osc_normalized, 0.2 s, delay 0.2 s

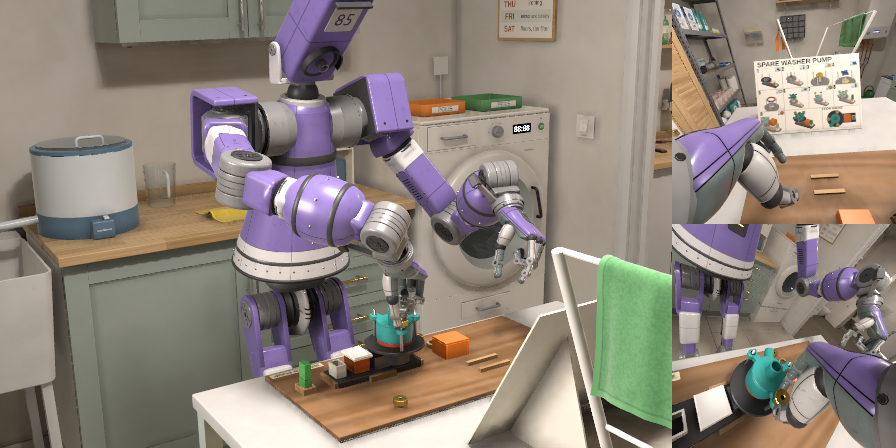R 480 -68 125, 0 -1 -100, -55 84 -1, 9, tips 13 29 124, 16 64 125, 6 43 67, -10 40 59. L 484 193 163, 11 -46 -88, -97 -25 1, 23, tips 15 -20 125, 15 -73 126, 7 -43 74, -10 -40 66. Base. Camera 1665 -890 665, -84 49 -24, 51 86 -3

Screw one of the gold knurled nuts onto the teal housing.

[-0.002, 0.006, 0.001, 0.001, -0.001, -0.492, 1.00, 0.007, 0.004, 0.005, 0.000, 0.000, 0.000, 0.000, 0.000, -0.008, 0.000, 0.000, 0.000, 0.000, 0.000, 0.000, 0.000, 0.000, 0.000, 0.52, 0.000, 0.000, 0.000, 0.000, 0.000, 0.000, 0.000, 0.000, 0.000, 0.000, 0.000, 0.000, 0.000, 0.000, 0.000]
